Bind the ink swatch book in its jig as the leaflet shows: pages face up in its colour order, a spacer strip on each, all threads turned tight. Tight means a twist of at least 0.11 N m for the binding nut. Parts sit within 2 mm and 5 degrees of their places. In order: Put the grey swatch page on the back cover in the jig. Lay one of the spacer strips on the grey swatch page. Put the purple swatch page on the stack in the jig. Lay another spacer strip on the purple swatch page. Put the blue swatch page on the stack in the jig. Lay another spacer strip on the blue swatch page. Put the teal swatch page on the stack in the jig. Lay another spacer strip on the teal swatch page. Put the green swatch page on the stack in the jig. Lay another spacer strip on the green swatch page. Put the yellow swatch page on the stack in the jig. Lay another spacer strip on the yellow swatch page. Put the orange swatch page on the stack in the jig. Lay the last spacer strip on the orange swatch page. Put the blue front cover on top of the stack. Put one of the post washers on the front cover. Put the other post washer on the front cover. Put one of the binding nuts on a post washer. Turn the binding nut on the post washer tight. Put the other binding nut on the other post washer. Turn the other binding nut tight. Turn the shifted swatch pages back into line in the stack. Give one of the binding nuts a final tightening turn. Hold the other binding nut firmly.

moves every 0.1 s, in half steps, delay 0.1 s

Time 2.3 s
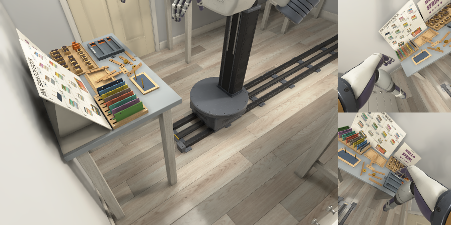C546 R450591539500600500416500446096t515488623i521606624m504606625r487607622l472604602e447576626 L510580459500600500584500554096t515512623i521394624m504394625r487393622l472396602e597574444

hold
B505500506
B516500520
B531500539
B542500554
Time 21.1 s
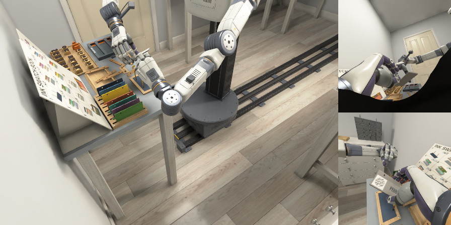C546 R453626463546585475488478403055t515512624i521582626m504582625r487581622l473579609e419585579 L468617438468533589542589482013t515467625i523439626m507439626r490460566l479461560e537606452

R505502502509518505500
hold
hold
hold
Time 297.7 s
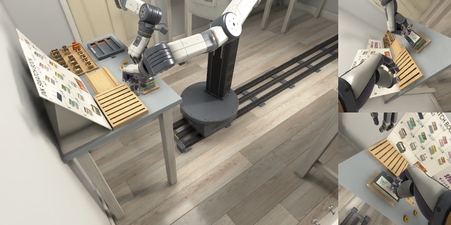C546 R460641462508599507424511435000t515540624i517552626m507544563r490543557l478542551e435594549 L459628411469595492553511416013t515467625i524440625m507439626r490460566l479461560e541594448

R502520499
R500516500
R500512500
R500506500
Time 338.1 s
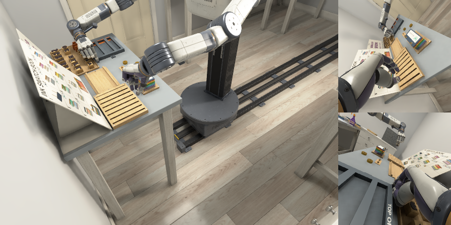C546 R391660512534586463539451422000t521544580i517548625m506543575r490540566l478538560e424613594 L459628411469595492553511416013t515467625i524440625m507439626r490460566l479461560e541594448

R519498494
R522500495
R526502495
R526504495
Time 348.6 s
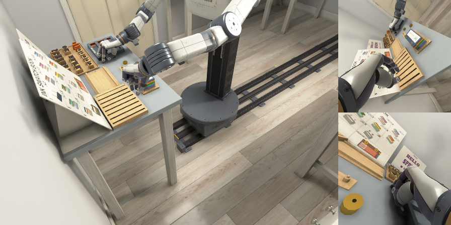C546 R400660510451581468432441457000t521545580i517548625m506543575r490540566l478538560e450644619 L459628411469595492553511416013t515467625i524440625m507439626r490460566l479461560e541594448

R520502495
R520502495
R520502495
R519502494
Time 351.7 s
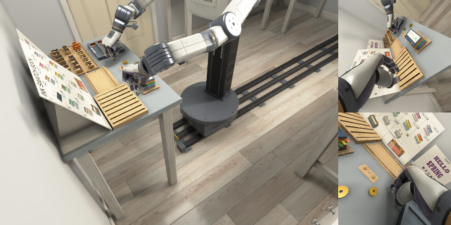C546 R414654507495600495438493422000t521545580i518548624m506543575r490540566l478538560e435631608 L459628411469595492553511416013t515467625i524440625m507439626r490460566l479461560e541594448

Ri500499500
Ri500501500
hold
Rt499500508i498509503
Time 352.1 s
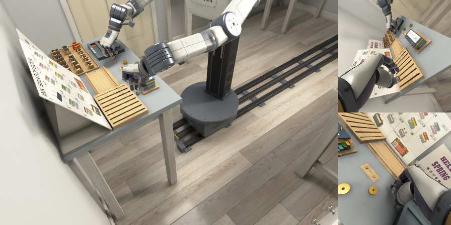C546 R415654508497600497439496421000t521544580i518547624m506543575r490540566l478538560e435631608 L459628411469595492553511416013t515467625i524440625m507439626r490460566l479461560e541594448

Rt498492529i497529505
Rt495468543i497544503
Rt495450533i499548497l501500500
Rt496453514i500532495
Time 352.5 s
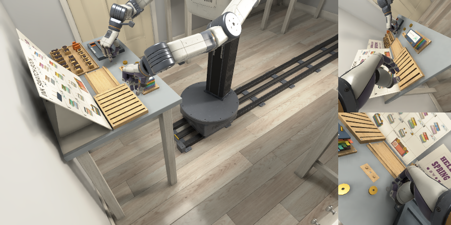C546 R415654508497600497439496421021t518527618i515582629m506543575r490540566l478538560e435631608 L459628411469595492553511416013t515467625i524440625m507439626r490460566l479461560e541594448

Ri501517496
Rt499488498
Rt500496499l501501500
hold
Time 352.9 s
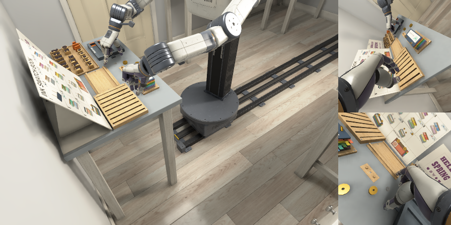C546 R415654508497600497439496421071t515488623i516605624m506543575r490540566l479539560e435631608 L459628411469595492553511416013t515467625i524440625m507439626r490460566l479461560e541594448

Rt500505501i499495501
R502502499t500515501i499488501
R502506499t500515500i500488501
R504510498t500512496i500492499
R502510499t500510489i500491489
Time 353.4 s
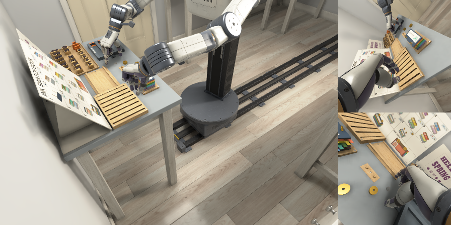C546 R415655507497600496439495421049t515503624i515591626m506543575r490540566l479539560e435632608 L459628411469595492553511416013t515467625i524440625m507439626r490460566l479461560e541594448

R502510499t501511484i501489484
R502508499t501510486i501490484
R502506499t501512492i501491491
R500504500t500510497i501490497
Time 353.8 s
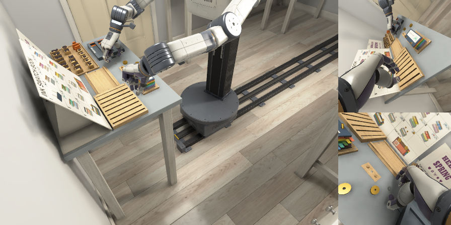C546 R415656507497600496439496421029t516517608i516578609m506543575r490540566l479539560e436632608 L459628411469595492553511416013t515467625i524440625m507439626r490460566l479461560e541594448

R500506500t501510500i501489500
Rt500499500i500499500m500500499l500500499
R500504500t500498500i500496500l500499500
R500504500t500498500i500498500l500499500
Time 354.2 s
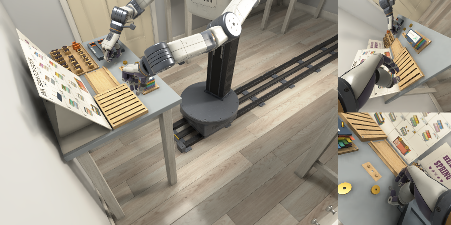C546 R415657507497600497439496421017t517524607i517569608m506543574r490540566l479539559e436632608 L459628411469595492553511416013t515467625i524440625m507439626r490460566l479461560e541594448

Rt500499499i501494499m500500498r500501498l500500499
R500504500t500504500i500498500m500501500r500501500l500501500
R500506500t500501500r500500501
R500508500t500503499i500498499m501500500r501500500l501500499
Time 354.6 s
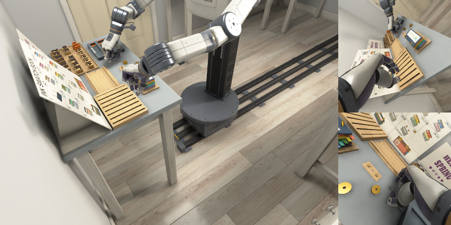C546 R415658507497600497439496421015t517525606i517565608m506543573r490540565l478539559e436633609 L459628411469595492553511416013t515467625i524440625m507439626r490460566l479461560e541594448

R500510500t501503500i500501500m500500501r500500501l501500500
R500510500t500501500i500498500r500500499
R500510500t501502501i500501501m500500501r500500501l500500501
R500508500t500501500
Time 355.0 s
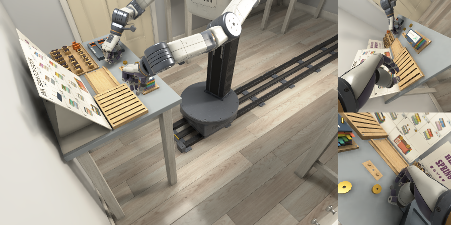C546 R415660507497600496439496421012t517527606i518565608m506543574r490540565l479539559e437633609 L459628411469595492553511416013t515467625i524440625m507439626r490460566l479461560e541594448

R501508502i500501500
R500508500
R500510500
R500508500
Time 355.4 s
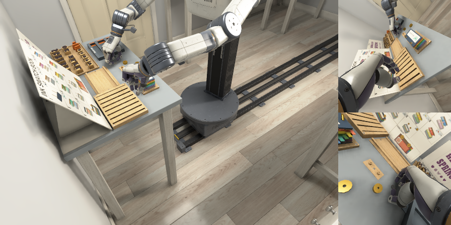C546 R415662507497600496439496421011t517528606i518566608m506543574r490540566l479539560e437634609 L459628411469595492553511416013t515467625i524440625m507439626r490460566l479461560e541594448

hold
R498502501
hold
hold
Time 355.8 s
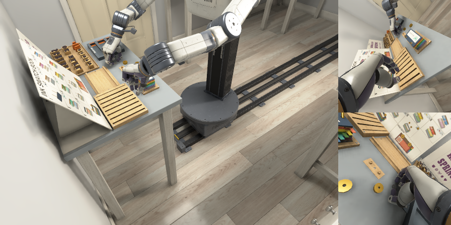C546 R415663507497600497439496421011t517528606i518566608m506543574r490540566l479539560e437634609 L459628411469595492553511416013t515467625i524440625m507439626r490460566l479461560e541594448

hold
R500500500500498500500
R500504500
R500506500
hold
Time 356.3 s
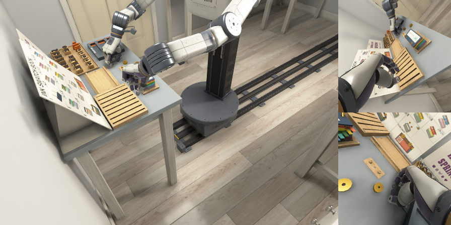C546 R415663507497600497440496420011t517528606i518566608m506543574r490540566l479539560e437634610 L459628411469595492553511416013t515467625i524440625m507439626r490460566l479461560e541594448

R502500499
hold
hold
R500502500
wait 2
Rt500505501i500495500
hold
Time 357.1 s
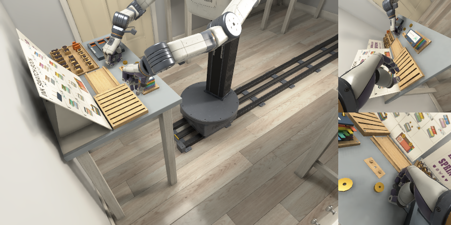C546 R415664507497600497440496420010t517529606i518565608m506543574r490540566l479539560e438634610 L459628411469595492553511416013t515467625i524440625m507439626r490460566l479461560e541594448

Rt500504500i500495500
Ri501495500
Rt501501500i501495500
Rt500498500i500499499
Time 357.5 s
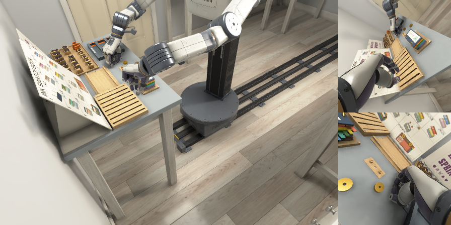C546 R415663507497600496440496420004t517533606i518559608m506543574r490540566l479539560e437634610 L459628411469595492553511416013t515467625i524440625m507439626r490460566l479461560e541594448

Rt500500499i500498498m500500499r500500499l500500499
Rt500501498m500500497r500500497l500500497
Rt500503499i500496499l501500497
Rm500500497r500500497
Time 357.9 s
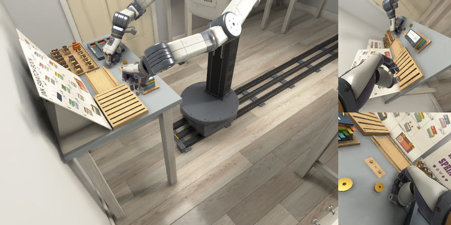C546 R415664507497600497440496420004t517532606i518559607m506543572r490540564l479539557e438634610 L459628411469595492553511416013t515467625i524440625m507439626r490460566l479461560e541594448

Rm500500497r500500497l501501498
Ri501496498m500500497l500500498
Rm500500497r500501497l500500498
R500498500
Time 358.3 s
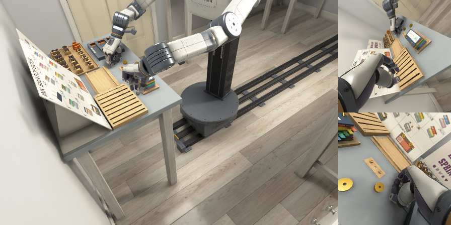C546 R415663507497600496440496420003t517533606i518559608m507543568r491540561l479540555e438634610 L459628411469595492553511416013t515467625i524440625m507439626r490460566l479461560e541594448

R499496498
R497490499m500501499r499501499l500501499
R500486500
R500486500
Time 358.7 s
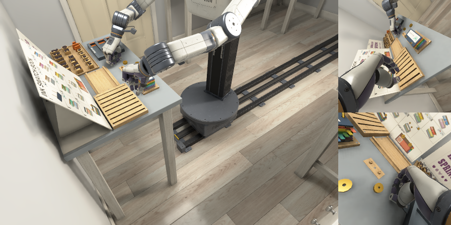C546 R415662507497600496440496420003t517533606i519559608m507544566r490542559l479540554e437634609 L459628411469595492553511416013t515467625i524440625m507439626r490460566l479461560e541594448

R500492500
hold
hold
R501500497
R503498497
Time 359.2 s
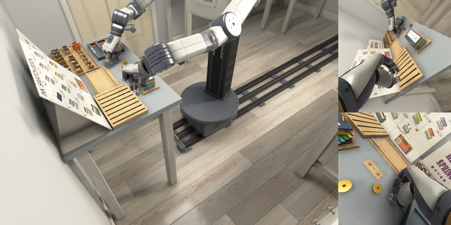C546 R415661507497600496440496420003t517533607i519559608m507544566r490542559l478541553e437634609 L459628411469595492553511416013t515467625i524440625m507439626r490460566l479461560e541594448

R504496494
R504496494
R504496494
R504496494
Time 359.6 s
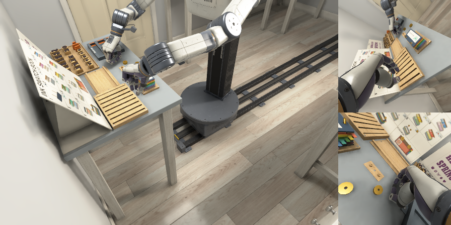C546 R416660506497600497440496420003t517533607i519559608m507544566r490542559l478541553e437634608 L459628411469595492553511416013t515467625i524440625m507439626r490460566l479461560e541594448

R504496494
R504496494
R504496494
R504496494
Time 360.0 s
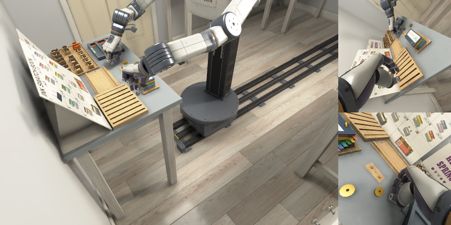C546 R417659505497600497440496420003t517533607i519559608m507544566r490542559l478541553e437634606 L459628411469595492553511416013t515467625i524440625m507439626r490460566l479461560e541594448

R504496494
R502496495
R502496495
R502496495
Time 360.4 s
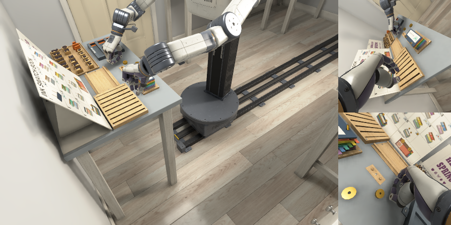C546 R418658504497600496440496420003t517533607i519559608m507544566r490542559l478541553e437634605 L459628411469595492553511416013t515467625i524440625m507439626r490460566l479461560e541594448

hold
hold
hold
R510488489
R521478477
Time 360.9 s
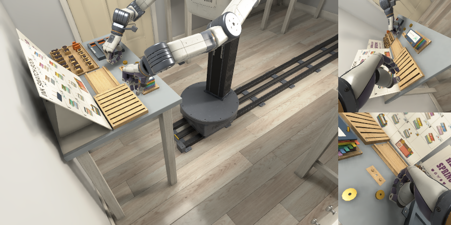C546 R418657503497600497439496421003t517533607i519559608m507544566r490542559l478541553e437634604 L459628411469595492553511416013t515467625i524440625m507439626r490460566l479461560e541594448

R526472471
R525474473
R523472472
R523472472
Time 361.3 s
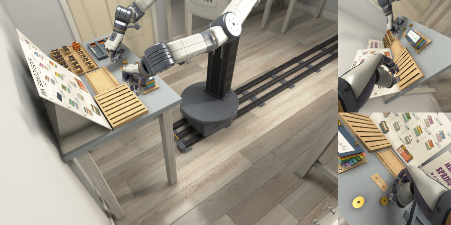C546 R423652497497600497440496420003t517533607i519559608m507544566r490542559l478541553e436634596 L459628411469595492553511416013t515467625i524440625m507439626r490460566l479461560e541594448

R524472471
R528476470
R528480465502500499500
R531484462
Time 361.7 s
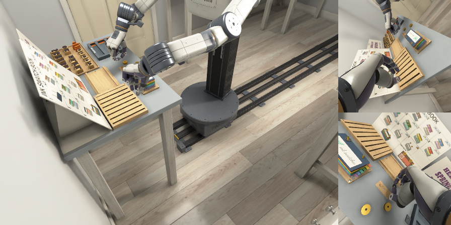C546 R429647491498600497440496420003t517533607i519559608m507544566r490542559l478541553e437634587 L459628411469595492553511416013t515467625i524440625m507439626r490460566l479461560e541594448

R529488458
R531494457502500499500
R533496456
R533496456502500499500
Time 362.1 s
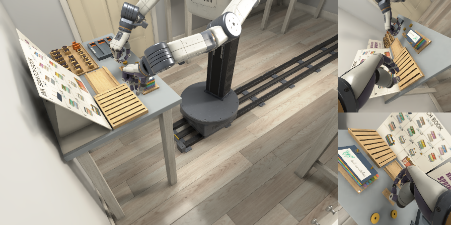C546 R435645482498600498439497420003t517533607i519559608m507544566r490542559l478541553e439633577 L459628411469595492553511416013t515467625i524440625m507439626r490460566l479461560e541594448

R533498456
R533498456502500499500
R530500460
R526500462
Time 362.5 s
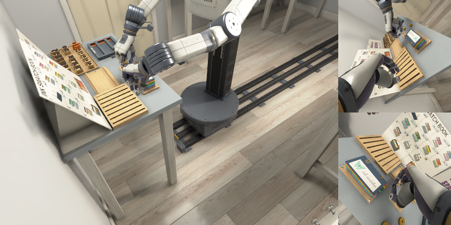C546 R442645473499600499439499421003t517533606i519559608m507544566r490542559l478541553e442632567 L459628411469595492553511416013t515467625i524440625m507439626r490460566l479461560e541594448

R523504468
R519506474500500500500e507494477
R517508479
R515508480
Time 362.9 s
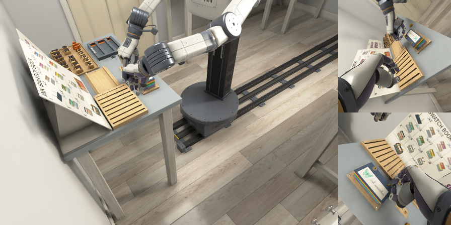C546 R446646468499600500439499421003t517533606i519559608m507544566r490542559l478541553e445632562 L459628411469595492553511416013t515467625i524440625m507439626r490460566l479461560e541594448

hold
hold
R500500500
hold
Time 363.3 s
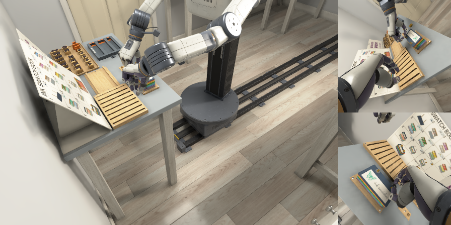C546 R447646466499600500439499420003t517533606i519559608m507544566r490542559l478541553e445632561 L459628411469595492553511416013t515467625i524440625m507439626r490460566l479461560e541594448

hold
R500504500
R500508500502500499500
R500510500
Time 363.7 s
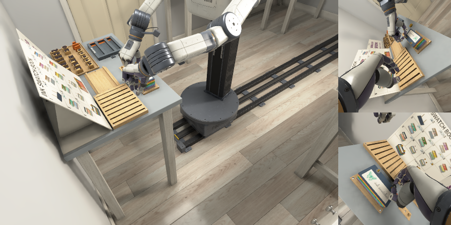C546 R447647466499600500439499421003t517533606i519559608m507544566r490542559l478541553e446632561 L459628411469595492553511416013t515467625i524440625m507439626r490460566l479461560e541594448

R500508500
hold
hold
hold
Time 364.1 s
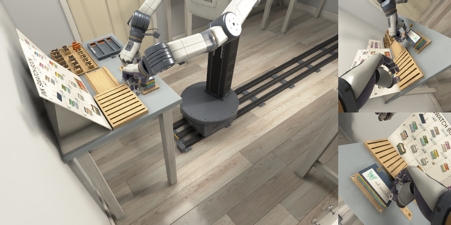C546 R448648466499600500439500420003t518533607i519558608m507544566r490542559l478541553e446632561 L459628411469595492553511416013t515467625i524440625m507439626r490460566l479461560e541594448

hold
R500506500
R499510498
hold
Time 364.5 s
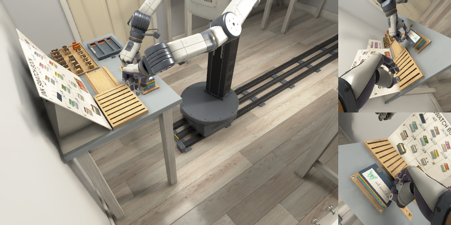C546 R447649466499600500439500420003t518533607i519558608m507544566r490542559l478541553e446633561 L459628411469595492553511416013t515467625i524440625m507439626r490460566l479461560e541594448

R500502500
hold
hold
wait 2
Rt501502499i500498499
